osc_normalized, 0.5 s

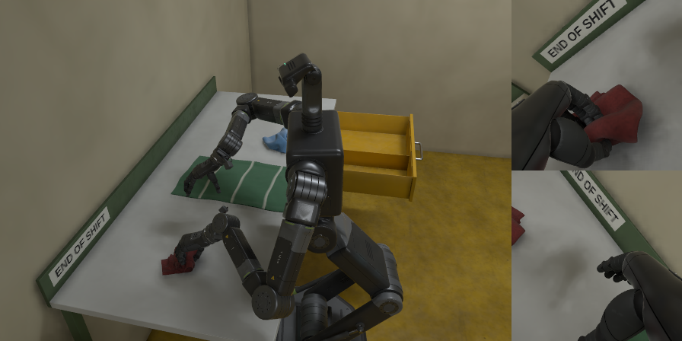R 408 -97 930, 8 2 -100, 96 26 9, 96, tips 15 -12 123, 21 106 124, 4 106 125, -12 106 122, -28 104 102. L 422 146 825, 22 0 -97, -97 -1 -22, 22, tips 15 -28 125, 21 -65 126, 4 -65 126, -13 -62 122, -28 -63 109. Base. Camera 35 1232 1932, 10 -82 -56, -99 -9 -5

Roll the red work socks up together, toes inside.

[-0.002, -0.001, 0.001, 0.000, 0.000, 0.000, -1.00, 0.000, 0.000, 0.000, 0.000, 0.000, 0.000, 0.000, 0.000, 0.000, 0.000, 0.000, 0.000, 0.000, 0.000, 0.000, 0.031, -0.002, 0.013, 0.000, 0.000, 0.000, 0.97, 0.000, -0.008, -0.005, 0.000, 0.029, -0.002, 0.000, -0.016, -0.003, 0.000, 0.037, 0.001, 0.002, 0.038, 0.001, 0.000, 0.000, 0.000]
